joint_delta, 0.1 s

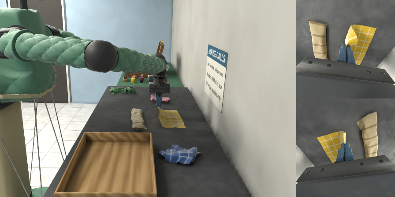R joints 90 34 -103 100 87 -78 -23, 781 -84 978, 1 0 -100, -100 0 -1, 2. L joints 68 36 -73 102 72 -97 -28, 780 115 976, 1 1 -100, 100 1 1, 2. Torso joints 757. Base. Camera 720 -1458 1431, 0 96 -29, 100 0 2

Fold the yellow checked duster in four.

R486503495512483510513498 L483506496512491513501503 B500500500
